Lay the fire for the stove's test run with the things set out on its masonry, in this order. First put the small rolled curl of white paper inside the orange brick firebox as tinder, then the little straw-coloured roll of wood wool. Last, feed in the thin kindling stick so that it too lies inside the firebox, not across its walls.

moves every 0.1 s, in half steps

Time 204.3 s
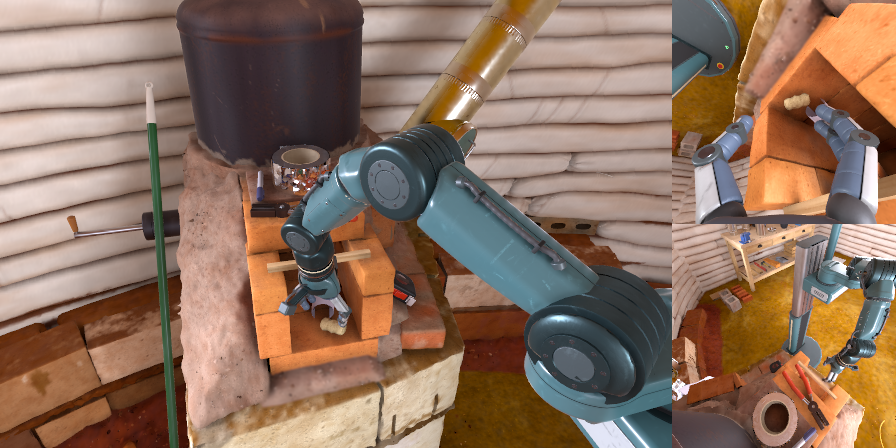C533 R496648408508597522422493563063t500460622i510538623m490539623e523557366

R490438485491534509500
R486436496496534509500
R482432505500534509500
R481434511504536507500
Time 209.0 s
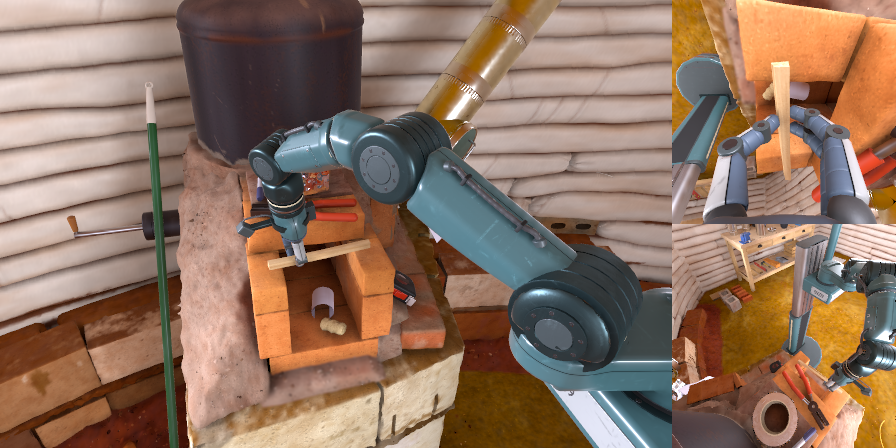C533 R484628421506598521462483591007t500489621i510511622m490511623e521555372

R519494467500464500500
R519500467500464500500
R519500467500464500500
R519500467500464500500
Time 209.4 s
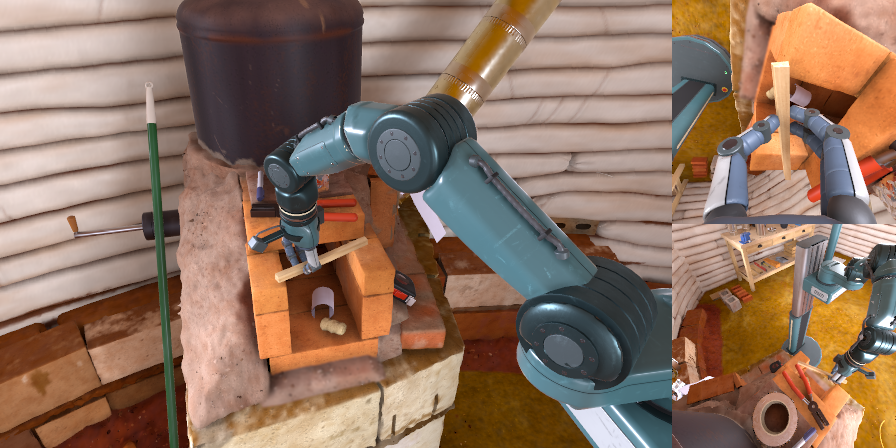C533 R487627414500597522439482577007t500489621i510511622m490511623e525548366

R519500467500462500500
R519500467500462500500
R518500470499464498500
R518504474497464499500
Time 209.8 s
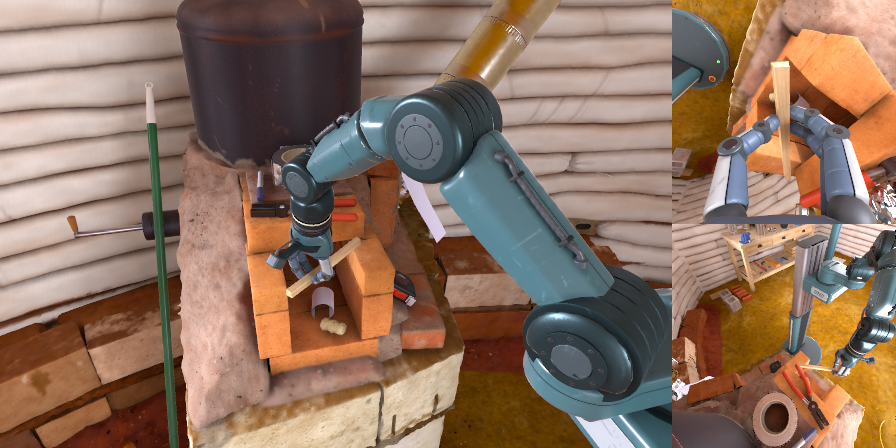C533 R491628407494597522420483558007t500489621i510511622m490511623e529543361

R515508481498462501500
R513514486498462501500
R510516490497464499500
R511518494496464500500e505506509
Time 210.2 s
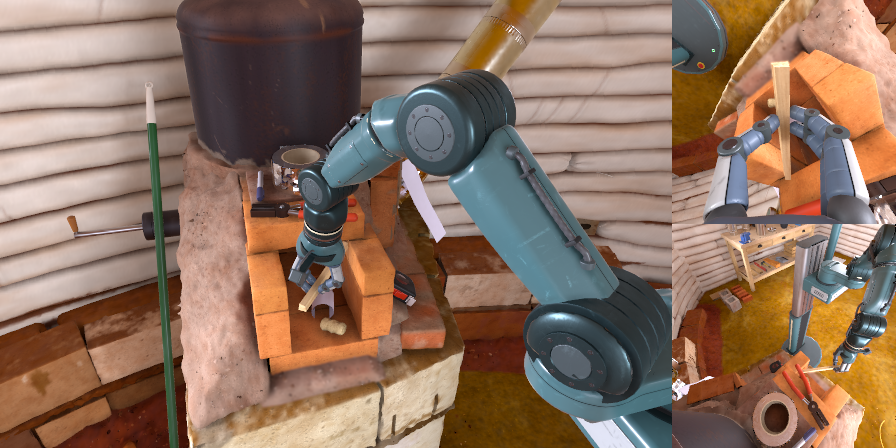C533 R493631404489598518407483534007t500489621i510511622m490511623e531541361

R509520495496462502500
R507522496496462502500
R510522497496464500500
R508520498496466500500
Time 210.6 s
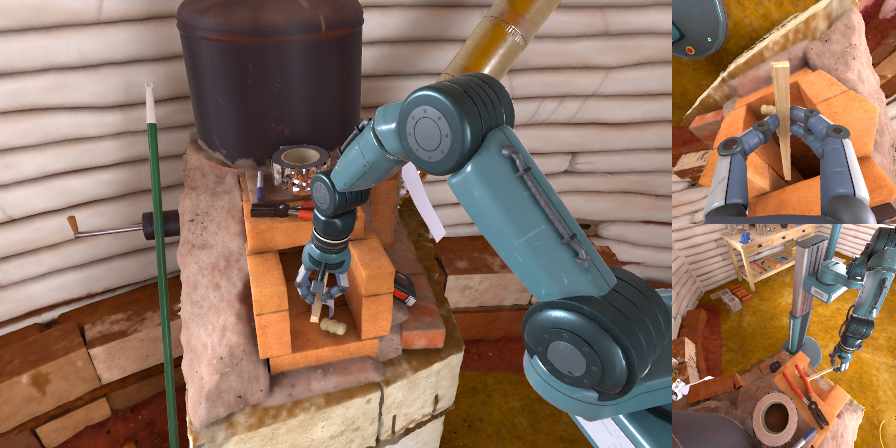C533 R494635403484598511402483508007t500489621i510511622m490511623e532542364

R508518498496468502500
R507516496498472501500
R507512496498478501500
R505508497498484501500
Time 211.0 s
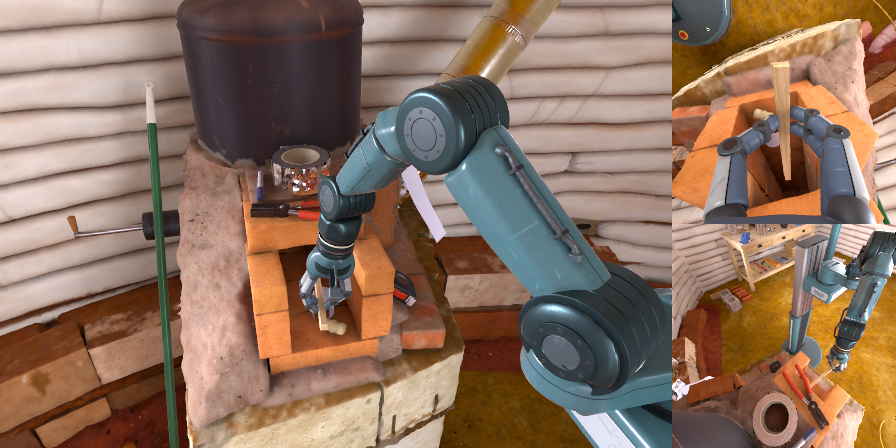C533 R495639402482598506402483488007t500489621i510511622m490511623e532544366

R504506500498488501500
R503502501500492500500
hold
hold
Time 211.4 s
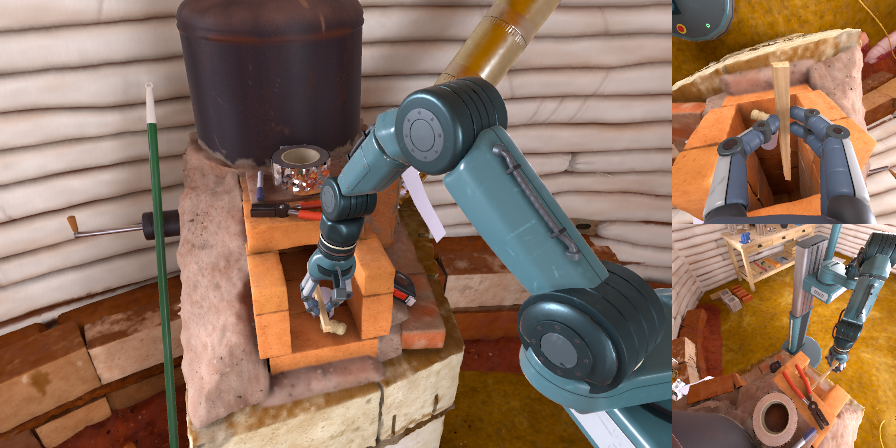C533 R495640402481598504403482482007t500489621i510511622m490511623e532544367

R500514509
R497532520500498500500
R493548533502494499500
R490560544503494501500
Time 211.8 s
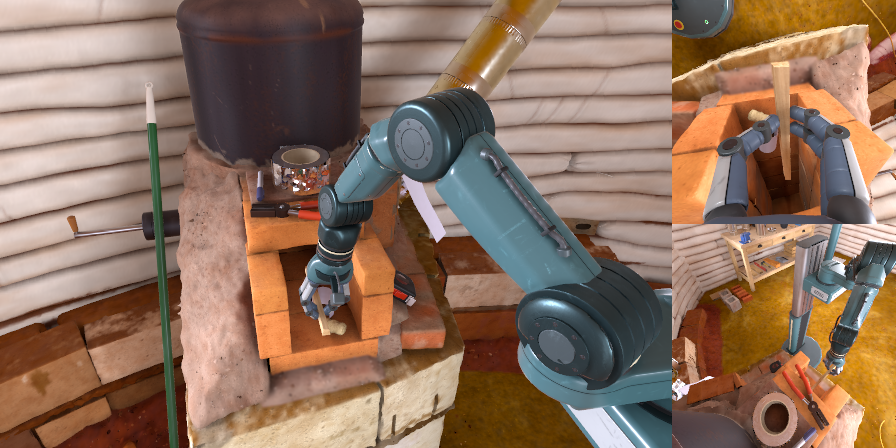C533 R494646406482598504403483480007t500489621i510511622m490511623e530550372

R487568552504494503500
R486570558504494503500
R484564563505496502500
R482556567508496502500
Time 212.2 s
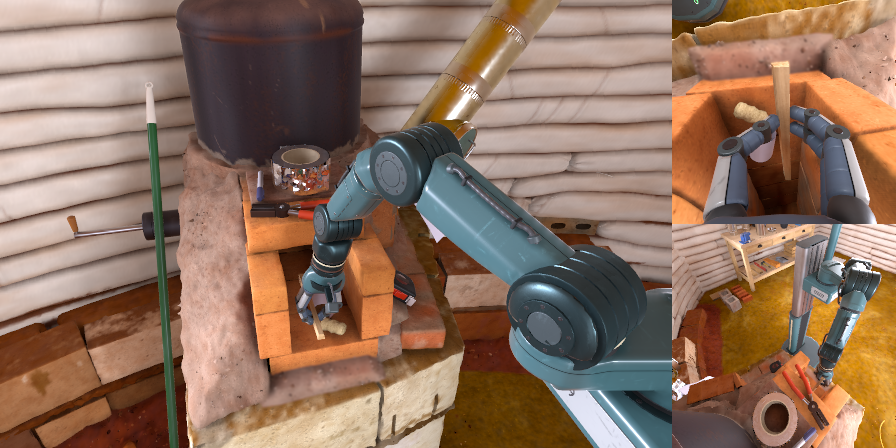C533 R491661418481598505404483476007t500489621i510511622m490511623e526564383

R483548564508498502500
R486542558506500503500
R489540542506500503500
R492538527
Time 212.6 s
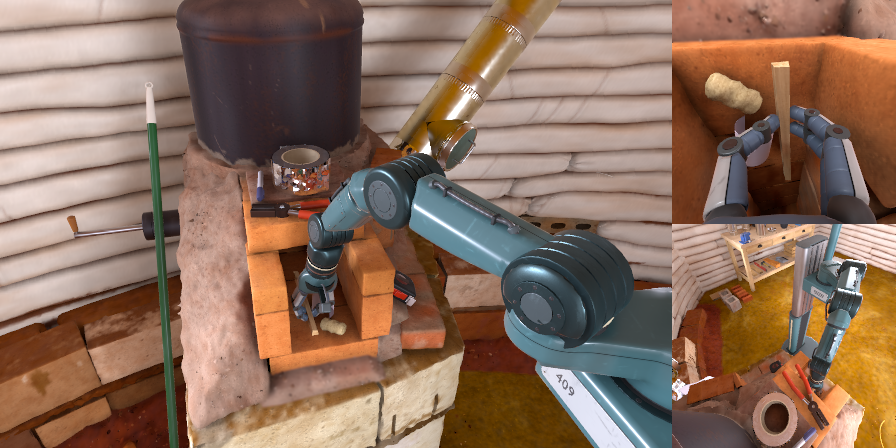C533 R487671431480597510405483474007t500489621i510511622m490511623e526578391

R496534514
R500526504
R502514499
hold
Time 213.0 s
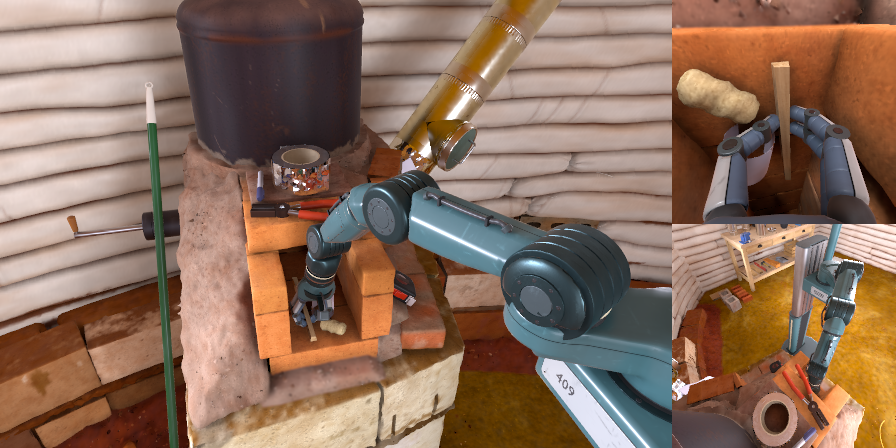C533 R486677433479597510405483474007t500489621i510511622m490511623e526585392

hold
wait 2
Rt500509496i500493497m500493497
Rt500503499i500497499m500497499
Rt500499500i500501500m500501500
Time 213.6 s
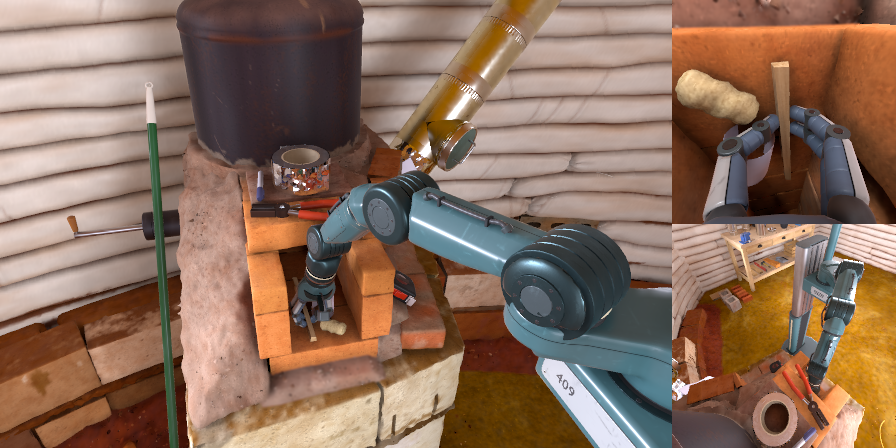C533 R486677433479597511405483474008t500488622i510511623m490511623e526585392

Rt500498500i500502500m500502500
Rt500497500i500504500m500504500
Rt500496500i500504500m500504500
Rt500491500i500508500m500508500
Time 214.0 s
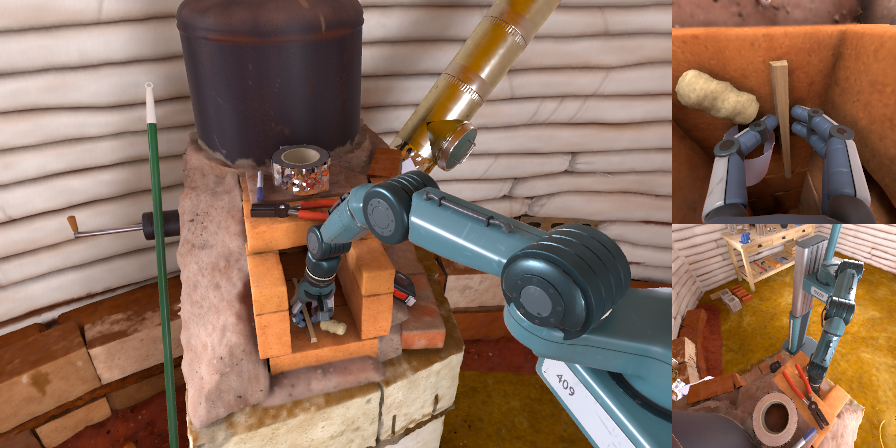C533 R486677433479597511405483474015t500486622i510515623m490515623e526584392

Rt500490500
Rt500489500i500506500m500506500
Rt500491501
R502496499t500493501
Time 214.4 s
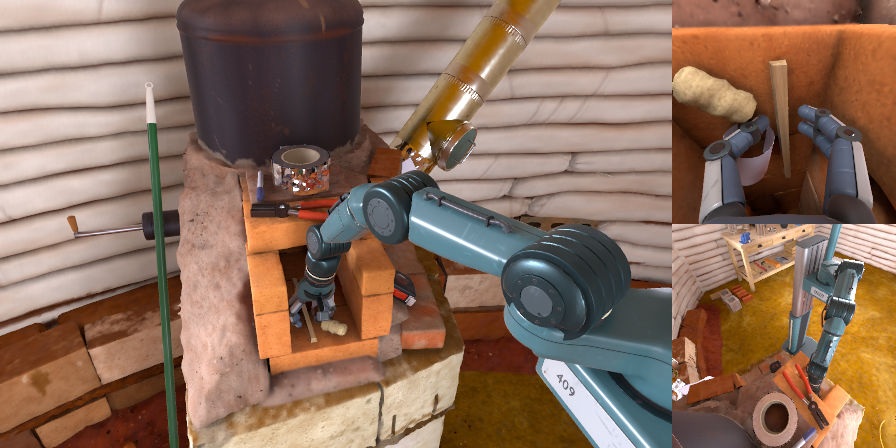C533 R486677433479597511405483474029t500477621i510521623m490521623e525584392

R506484499499500498500t500494501
R510466497498500496500t500496501
R516442487496500493500t500502500
R523426471495500491500t500504500
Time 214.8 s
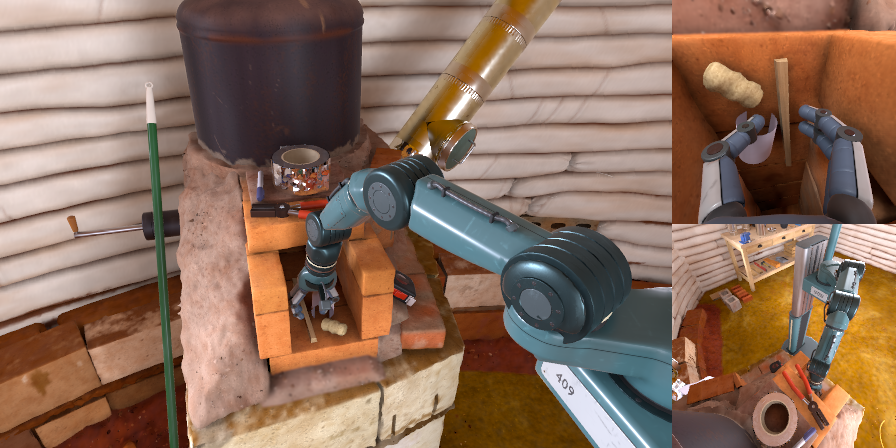C533 R488668431483598509404486474034t500473622i510522623m490522623e526578391

R531420456493502490500
R537420446492504489500t500503500
R534416445493506490500
R527412449495508491500e513428449
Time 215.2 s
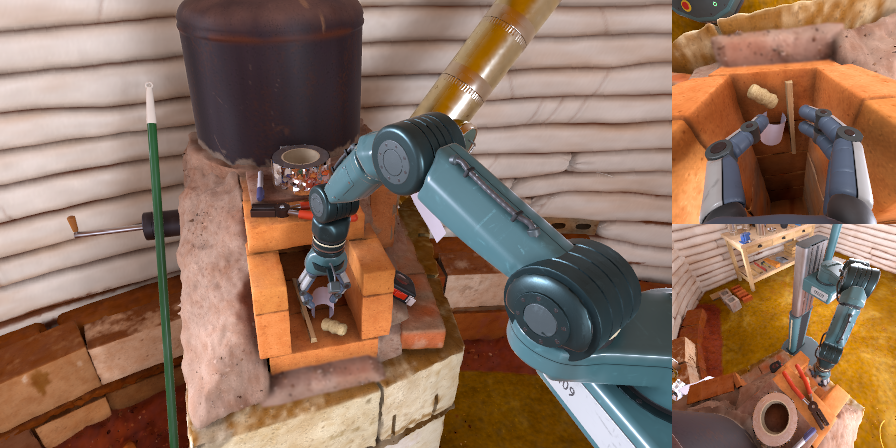C533 R495651420489599504403491478030t500477622i510522623m490522623e527560384

R520412457499508494500e513438449
R513418466500508496500
R511428474498508496500
R507440480498506496500
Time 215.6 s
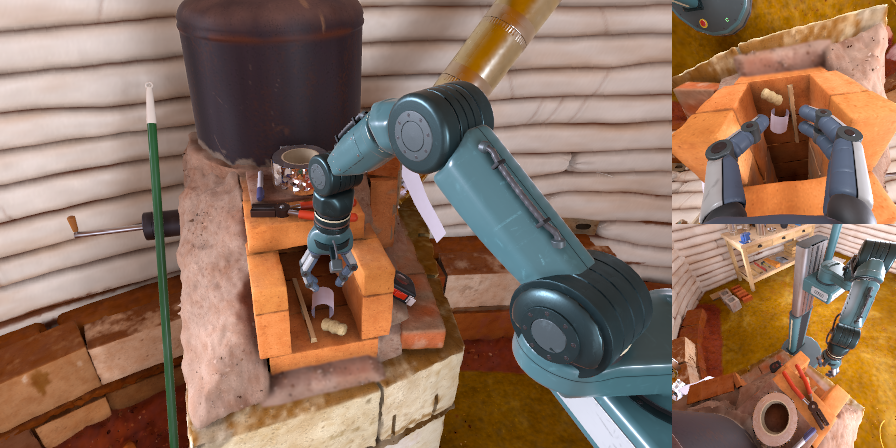C533 R497635413493600504402494484030t500477622i510522623m490522623e531547374

R506454485499504498500
R505466488
R503482494499502498500
hold
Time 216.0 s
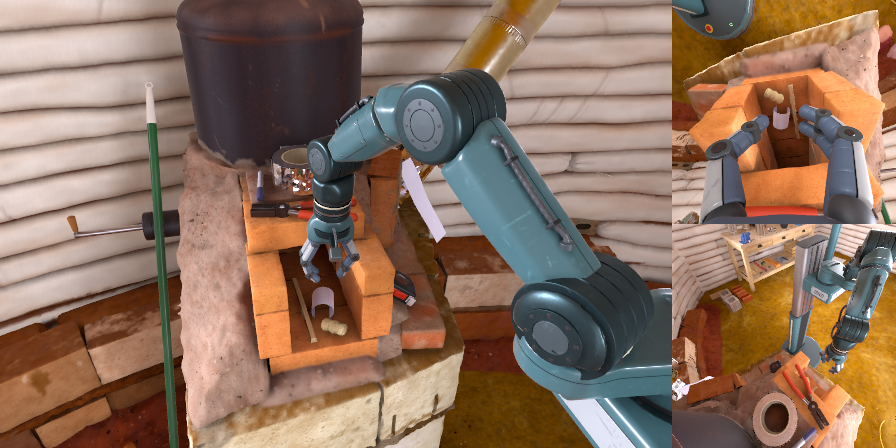C533 R497629411494600504401495486030t500477622i510522623m490522623e532543370

R503498501
hold
hold
hold
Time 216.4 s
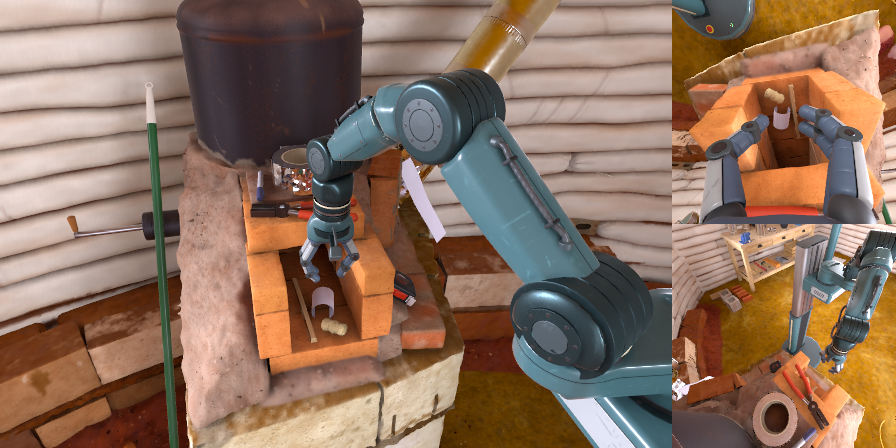C533 R498629412494600504401495486030t500477622i510522623m490522623e532543370

hold
hold
hold
hold
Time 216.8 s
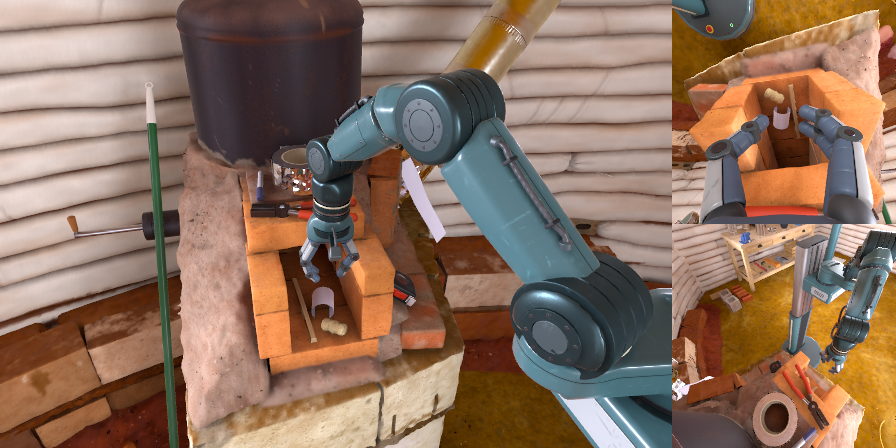C533 R498629412494600504401495486030t500477622i510522623m490522623e532543371

done
